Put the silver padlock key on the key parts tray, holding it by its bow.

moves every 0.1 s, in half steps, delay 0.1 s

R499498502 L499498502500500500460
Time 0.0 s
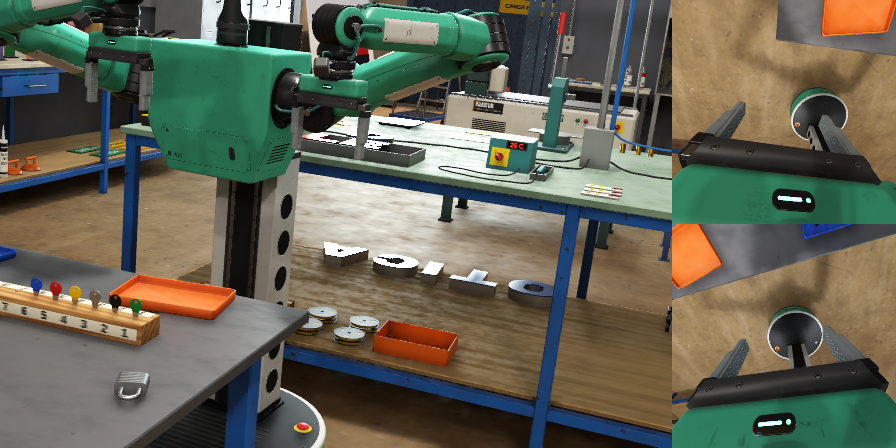C514 R402555669500600500409500541110e326520719 L502560633500600499409500540110e572508696

L501508502496500501460
L504526501488498503460
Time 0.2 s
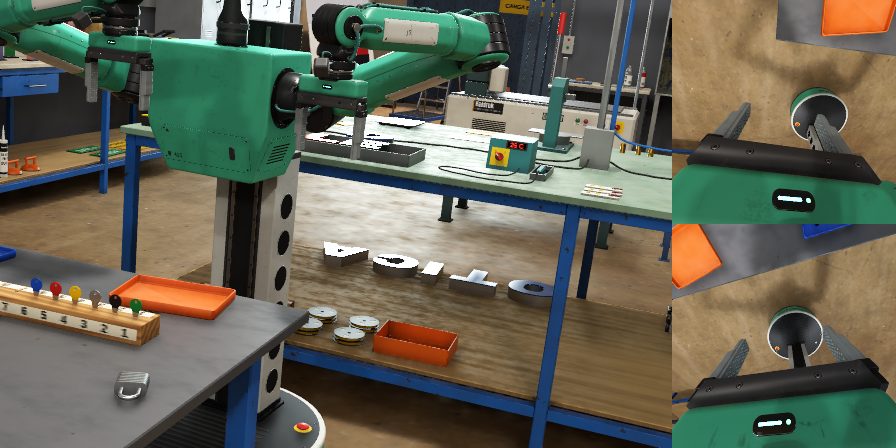C514 R402555669500600500409500541110e326520719 L502561633500600499409500541085e572508696

L510546497481496507460
L513560494474494510468
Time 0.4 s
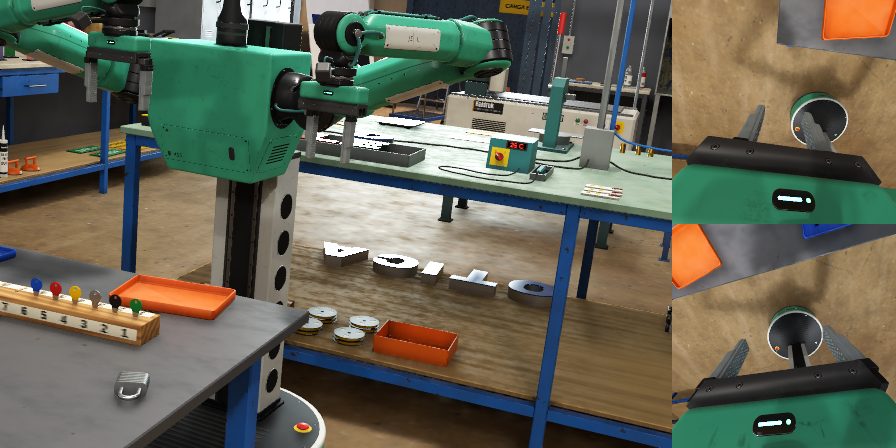C514 R402555669500600500409500541110e326520719 L503566633497600492408501539035e576515697

L513562494470494511500
L511558495468494513500
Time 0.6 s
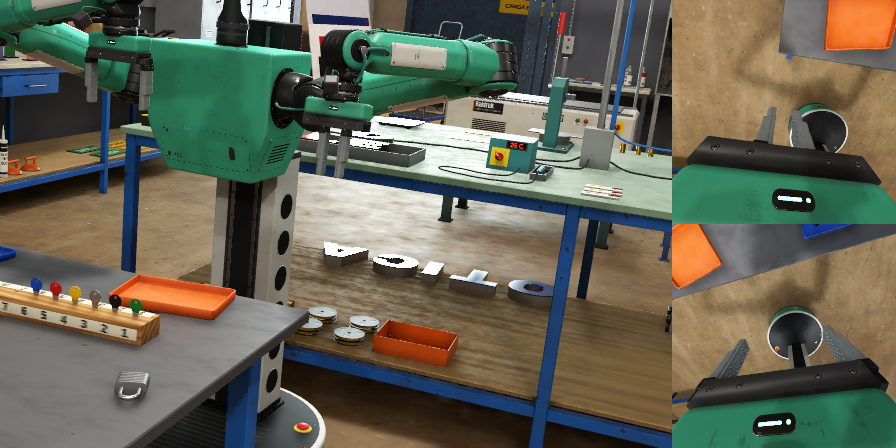C514 R402555669500600500409500541110e326520719 L504572632495598483407501537023e579520698

L507552494470496513500
L500540494476496509500e500702492
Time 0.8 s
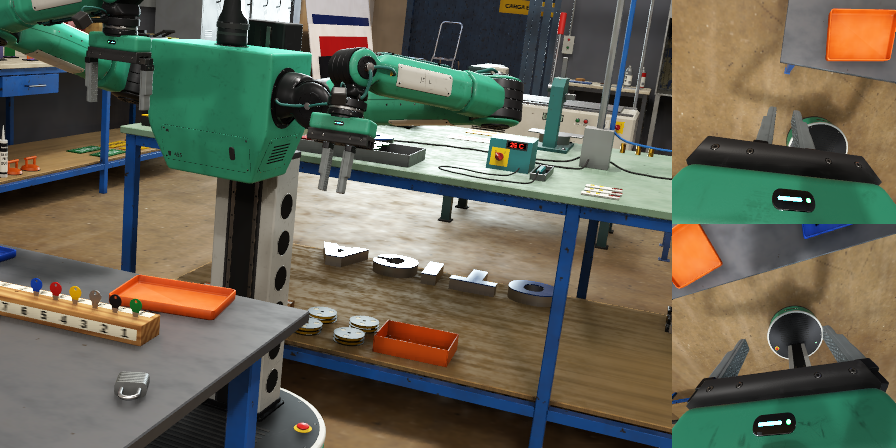C514 R402555669500600500409500541110e326520719 L506578631490595472406500535023e584537700

L496530495481496505500e481662493
L497526497481496505500
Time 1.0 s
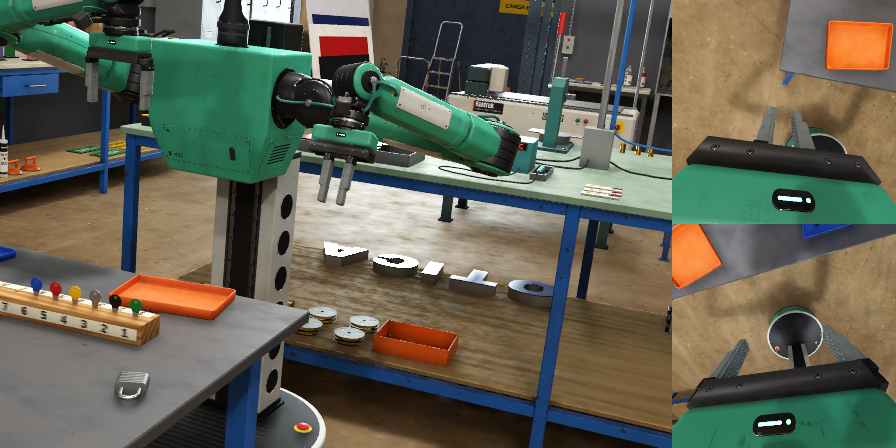C514 R402555669500600500409500541110e326520719 L505582630487592464406500534023e584560699

L493528491479496506500
L479536479474494510500
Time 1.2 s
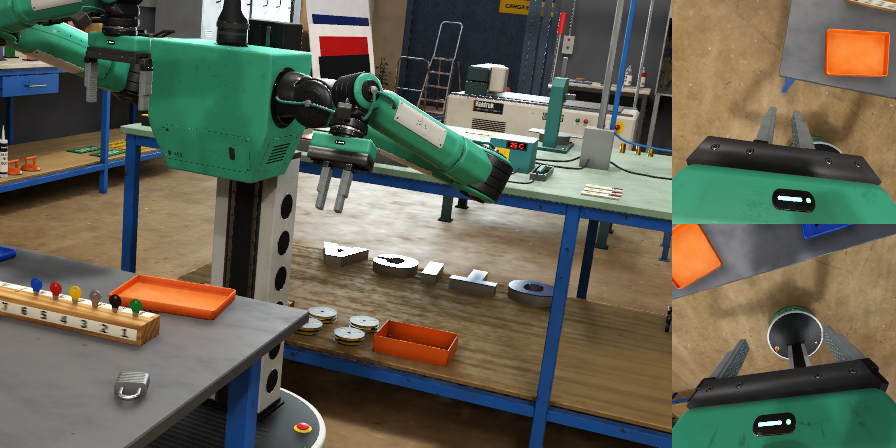C514 R402555669500600500409500541110e325520719 L505585629485589457406500533023e582574700

L464534467476496509500
L450524462487498504500e487490468
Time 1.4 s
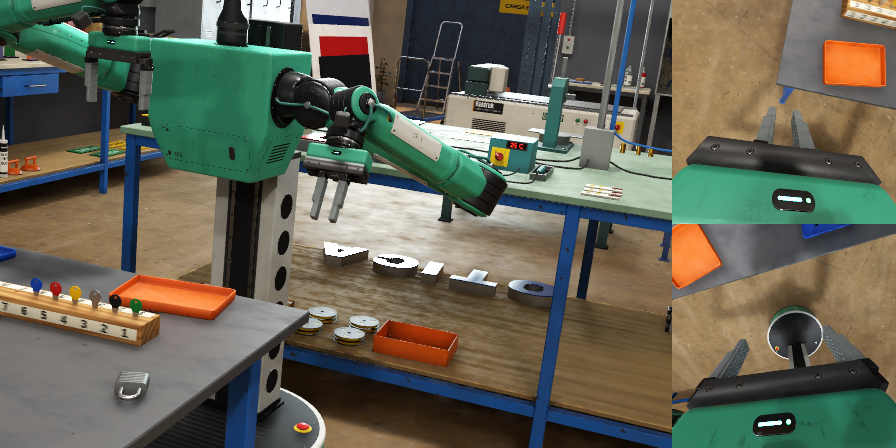C514 R402555669500600500409500541110e325520719 L502590626483584448405500531023e581582702

L445512461e472494444
L441508461e448526434
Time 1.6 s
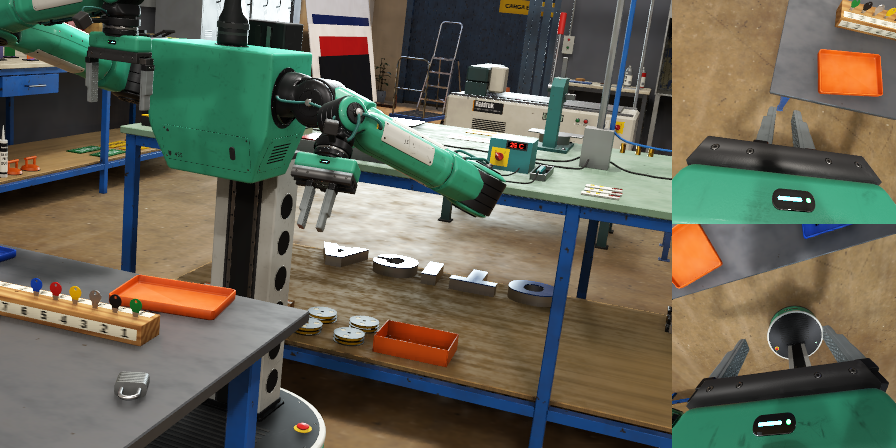C514 R402555669500600500409500541110e326520719 L495592620483582445405501530023e577582696

L429506456e425552426
L417502449
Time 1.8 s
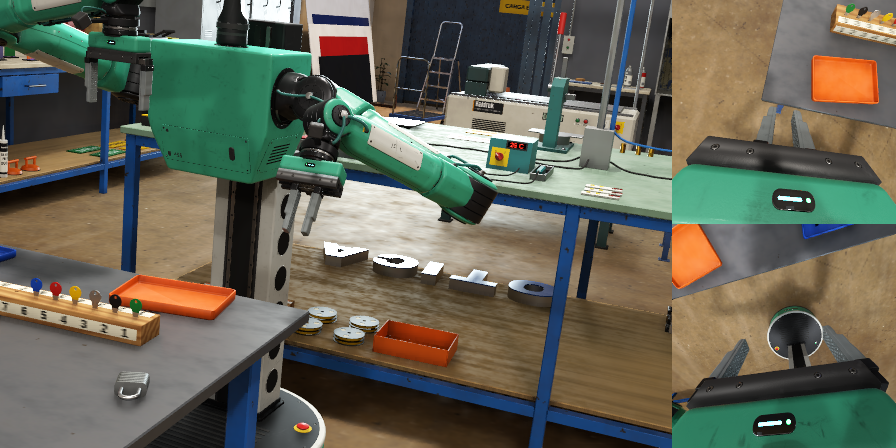C514 R402555669500600500409500541110e326520719 L490593616483582445405500530023e574584692

L410500444
L407500443
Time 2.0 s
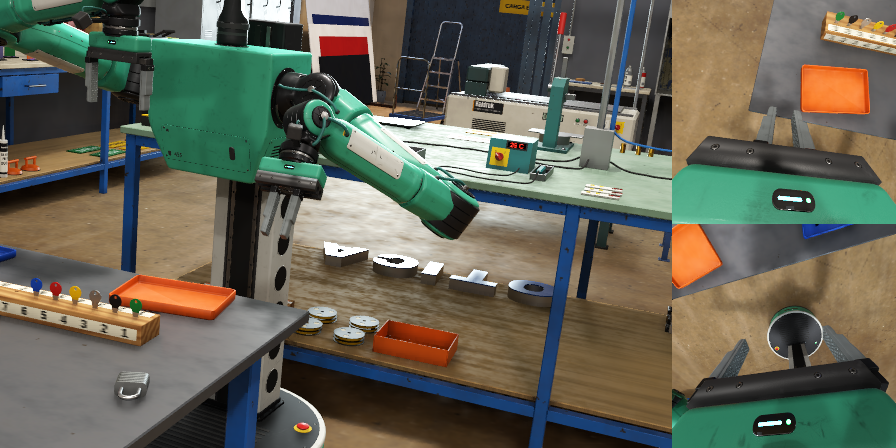C514 R402555669500600500409500541110e326520719 L481594610483582446405500530023e564591684

L407500443
L409500443
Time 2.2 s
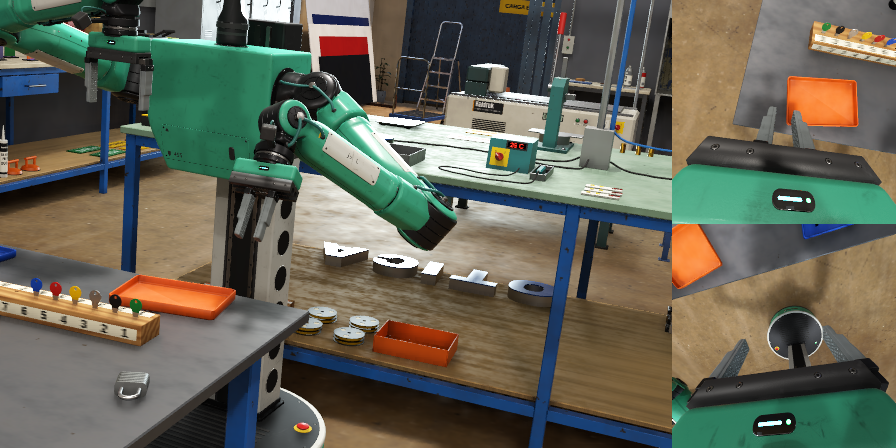C514 R402555669500600500409500541110e326520719 L471594604483582446405500530023e553595675

L408502441
L408504441
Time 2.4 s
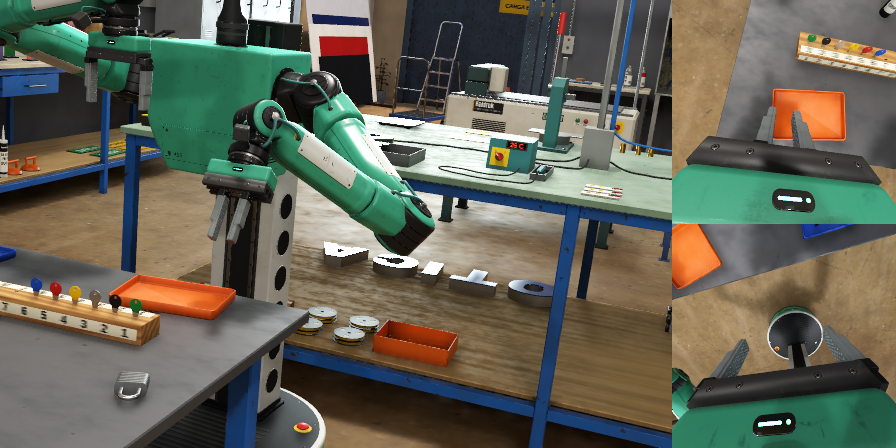C514 R402555669500600500409500541110e326520719 L461594597483582446405500530023e541597669

L410504440
L410506440
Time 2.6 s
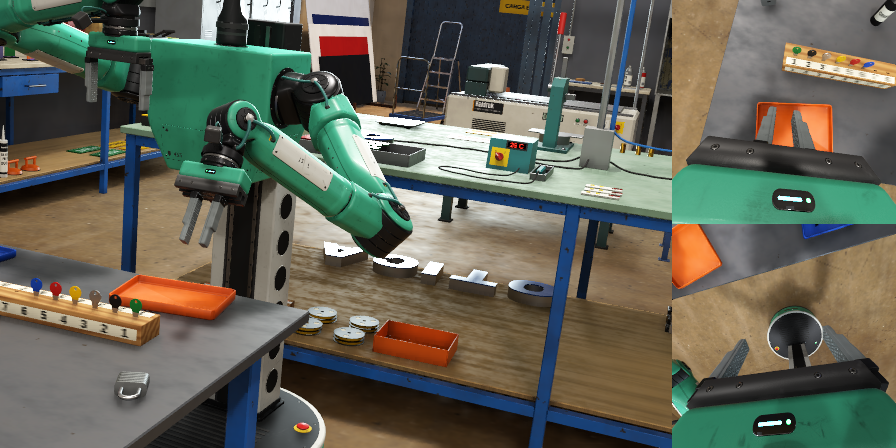C514 R402555669500600500409500541110e326520719 L448595588483582446405500530023e525597661

L410508438
L414512439
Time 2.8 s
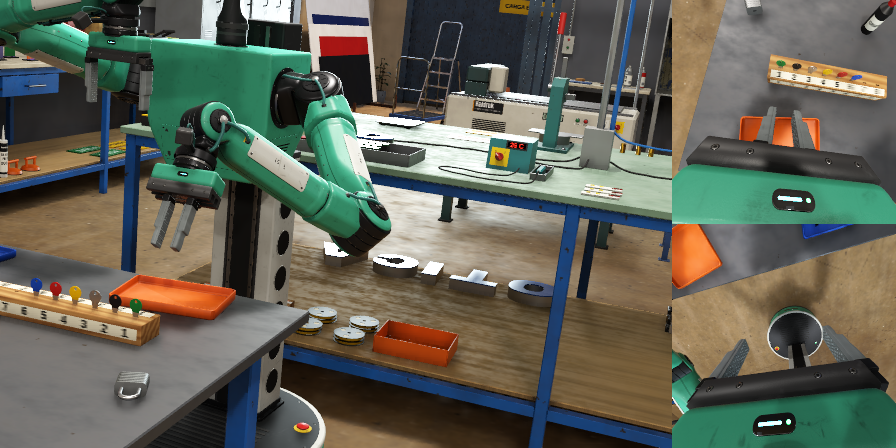C514 R402555669500600500409500541110e326520719 L438596581483582446405501530023e515596657

L424514443e410494484
L438516451
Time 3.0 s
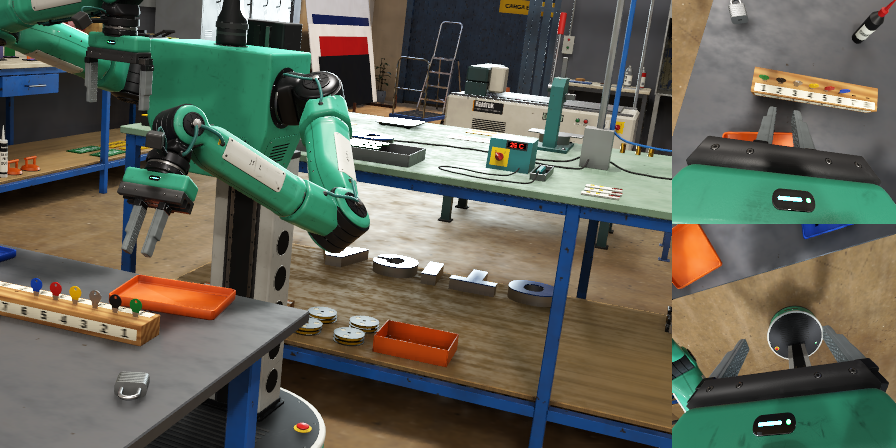C514 R402555669500600500409500541110e326520719 L431597576483582446405501530023e510595656

L459518464
L476518475
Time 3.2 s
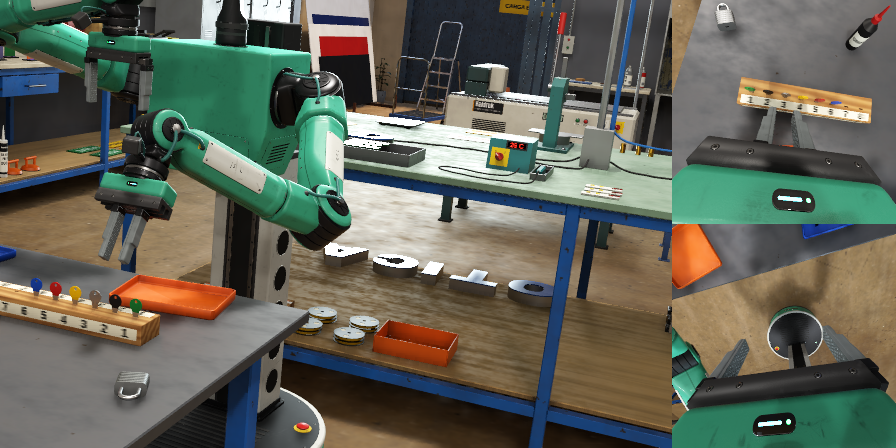C514 R402555669500600500409500541110e326520719 L425599571483582446405501531023e501594655

L492512488
hold
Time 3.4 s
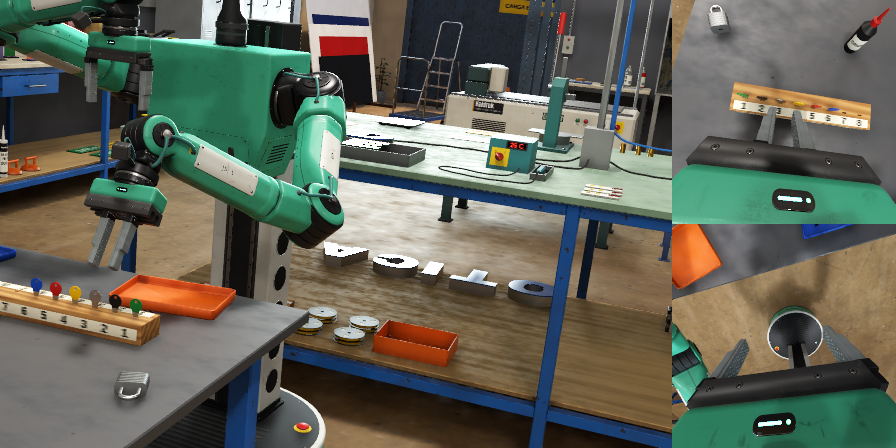C514 R402555669500600500409500541110e326520719 L423601569483582446405500530023e497593654

hold
hold
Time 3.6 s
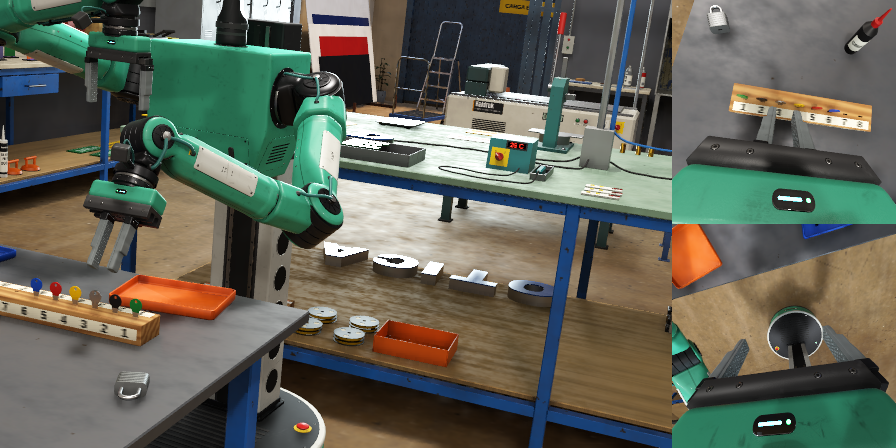C514 R402555669500600500409500541110e326520719 L423601569483582446405500530023e497593654

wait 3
L501496504
hold
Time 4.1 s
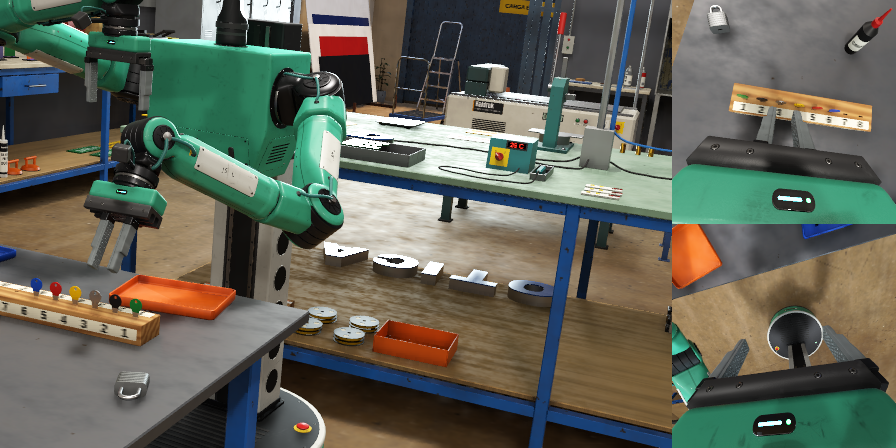C514 R402555669500600500409500541110e326520719 L423602569483582446405500530023e497593654

hold
hold
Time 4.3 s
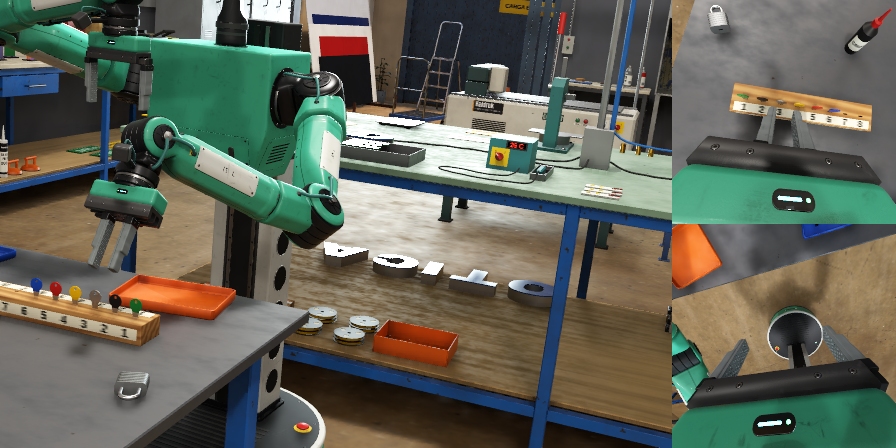C514 R402555669500600500409500541110e326520719 L423601569483582446405500530023e497593654

L499510496
L499522488
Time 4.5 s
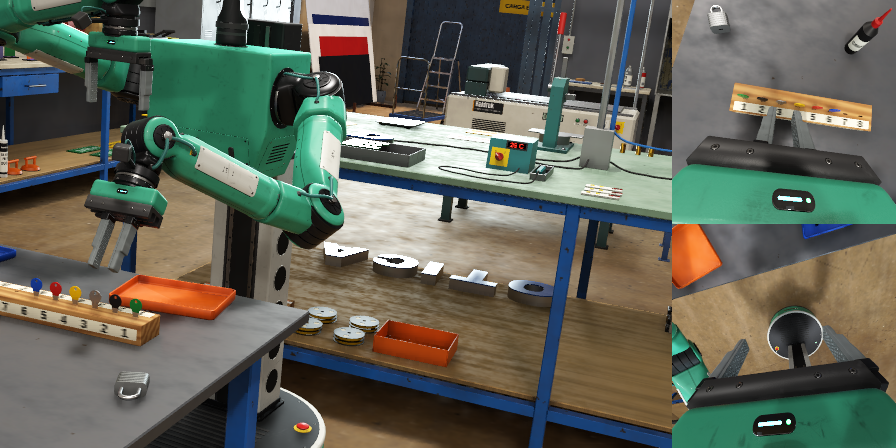C514 R402555669500600500409500541110e326520719 L423602569483582445405500530023e497593654

L500530484500498500500
L497528482
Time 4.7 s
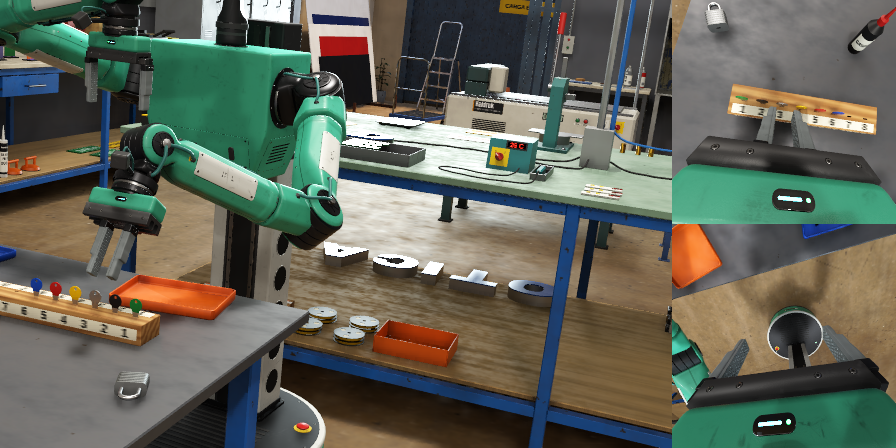C514 R402555669500600500409500541110e326520719 L423606566483582446405500530023e497594655

L496522487
L497516490498500501500
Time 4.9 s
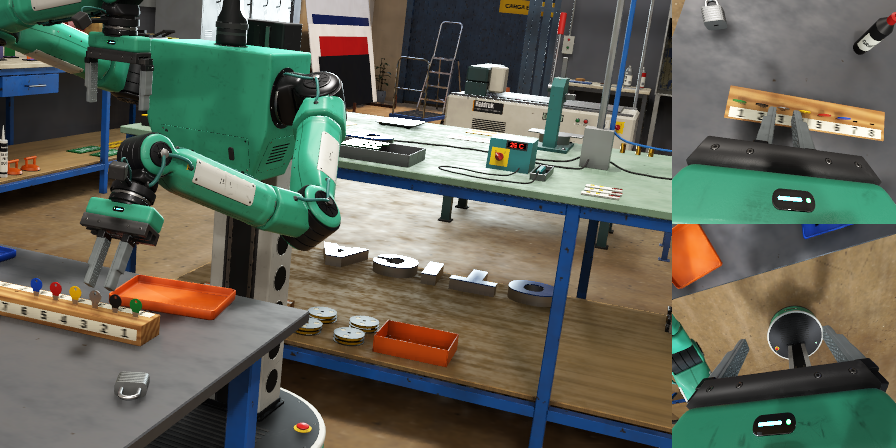C514 R402555669500600500409500541110e326520719 L423609564483582446404500529023e495595655

L498514492
L498512492
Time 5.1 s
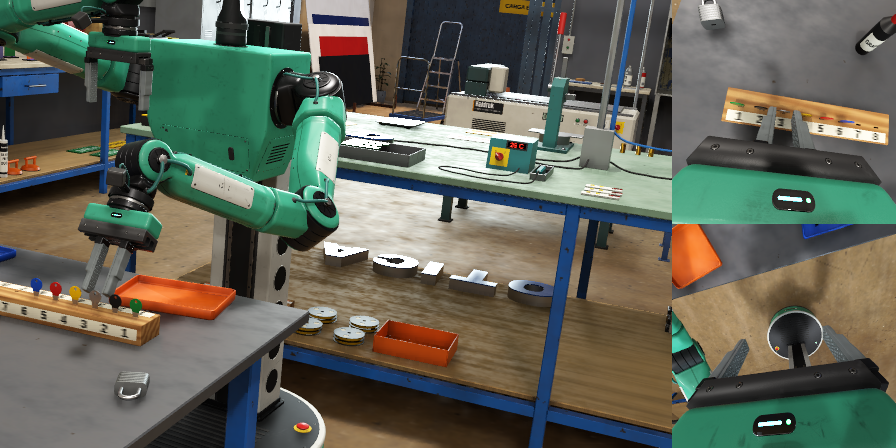C514 R402555669500600500409500541110e326520719 L423610563483582445404500529023e495595655

L499506496
L498500501
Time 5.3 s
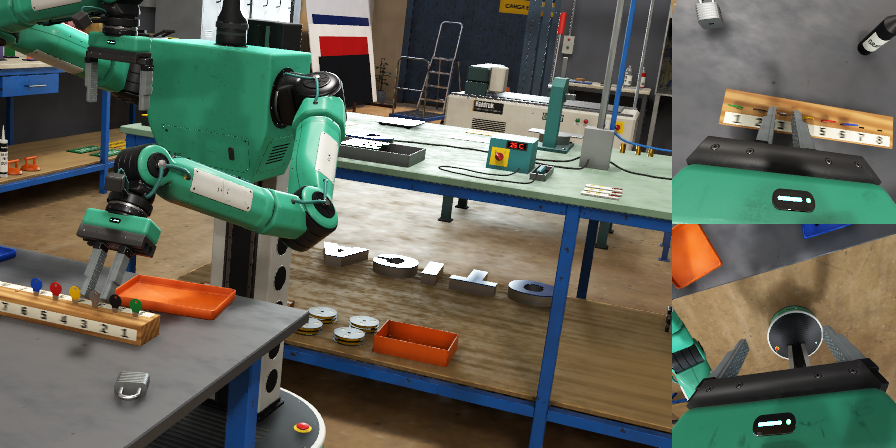C514 R402555669500600500409500541110e326520719 L422612562483582445404500529023e495595655

hold
L501496502500500500477
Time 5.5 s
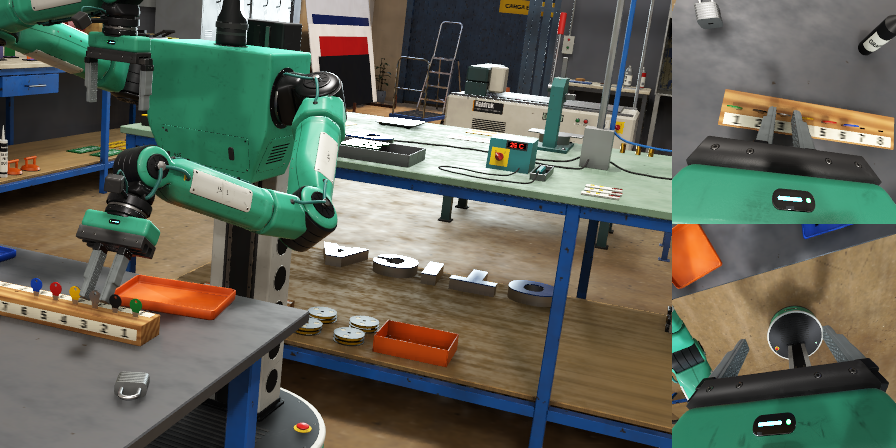C514 R402555669500600500409500541110e326520719 L422612562483582445404500529023e494595655

hold
hold
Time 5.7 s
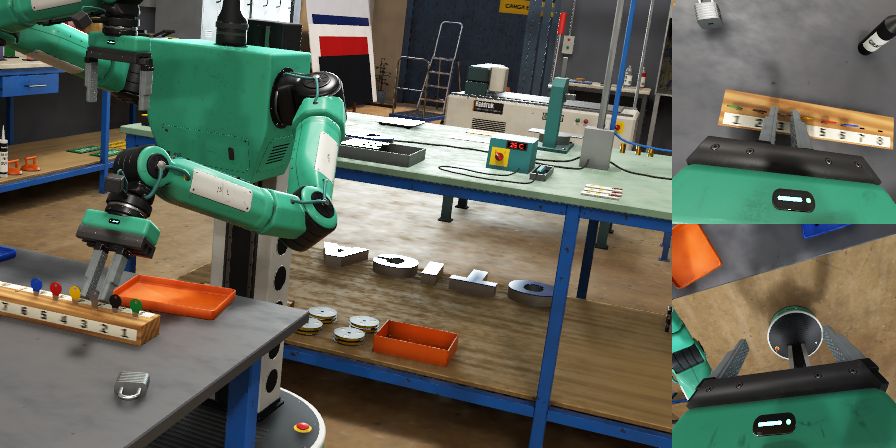C514 R402555669500600500409500541110e326520719 L422612562483582445404500529019e494595655

hold
L499490502
L499478502
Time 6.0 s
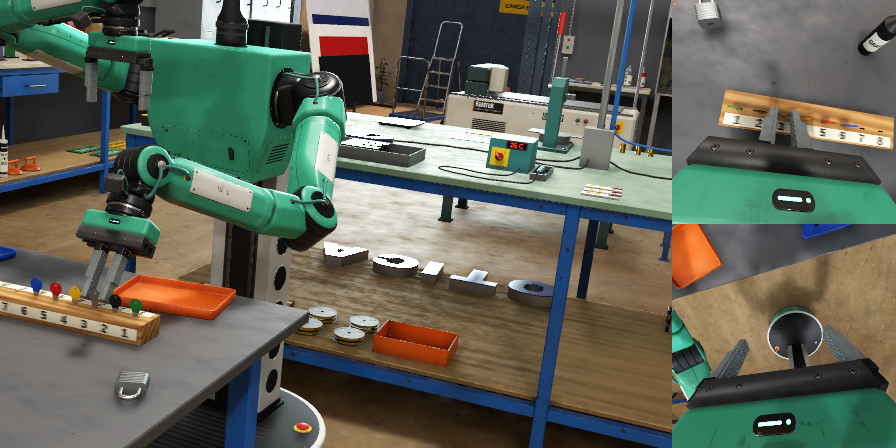C514 R402555669500600500409500541110e326520719 L422612562483582445404500529019e494595655

L499460502
L501448504
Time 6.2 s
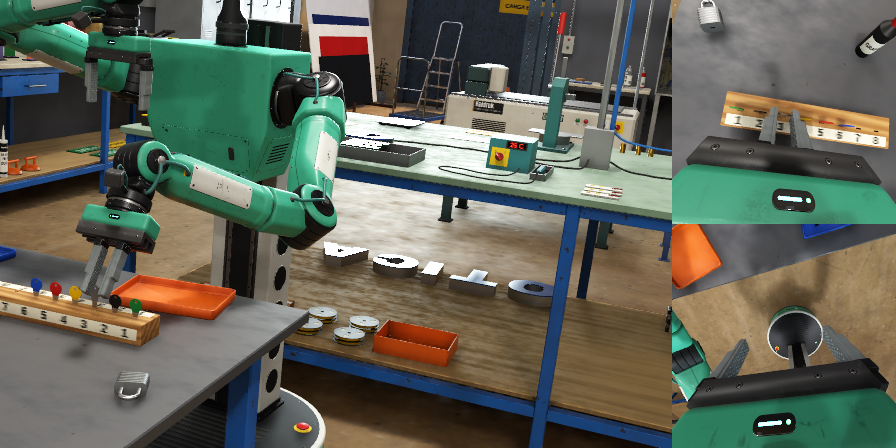C514 R402555669500600500409500541110e326520719 L422609562483582445404500529019e494594655

L501444502
L501454502
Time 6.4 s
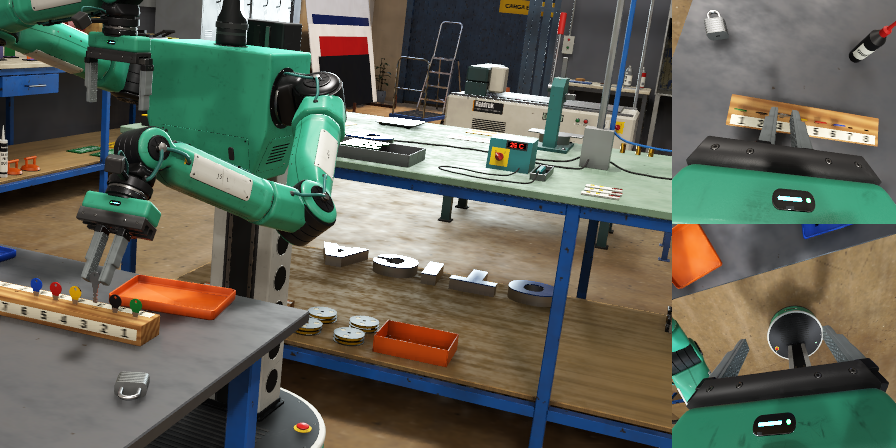C514 R402555669500600500409500541110e326520719 L422602562483582445404500529019e493591653

L499468502
hold
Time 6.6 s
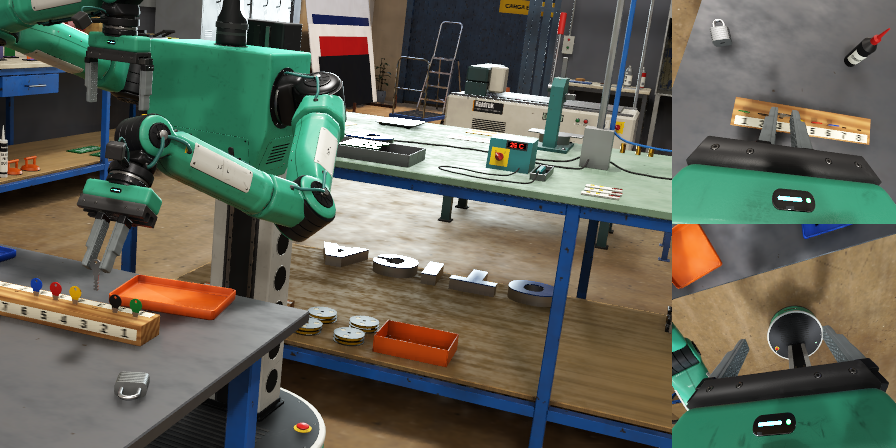C514 R402555669500600500409500541110e326520719 L422599562483582445404500529019e493590653

hold
hold
